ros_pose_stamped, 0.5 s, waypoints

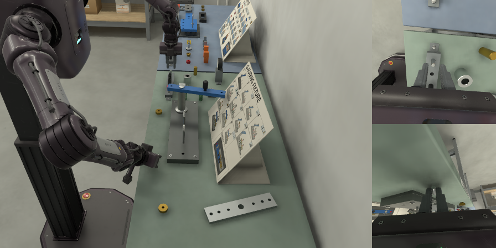R 357 -96 879, 30 64 -71, -90 43 0, 9. L 394 515 931, 0 -1 -100, 100 -1 0, 24. Base. Camera 464 -946 1754, 1 77 -64, 100 1 3
right_pose: {position: {x: 0.3567, y: -0.0962, z: 0.8786}, orientation: {x: -0.495, y: 0.781, z: 0.204, w: 0.323}}
right_gripper: {position: 0.0086}
left_pose: {position: {x: 0.3936, y: 0.5148, z: 0.9305}, orientation: {x: 0.710, y: 0.704, z: -0.001, w: 0.003}}
left_gripper: {position: 0.0238}
base: {forward: 0.0000, left: 0.0000, turn_left: 0.000}

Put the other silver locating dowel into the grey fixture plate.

right_pose: {position: {x: 0.3614, y: -0.0960, z: 0.9063}, orientation: {x: -0.559, y: 0.739, z: 0.160, w: 0.340}}
right_gripper: {position: 0.0002}
left_pose: {position: {x: 0.3920, y: 0.5143, z: 0.9061}, orientation: {x: 0.708, y: 0.706, z: -0.002, w: -0.001}}
left_gripper: {position: 0.0000}
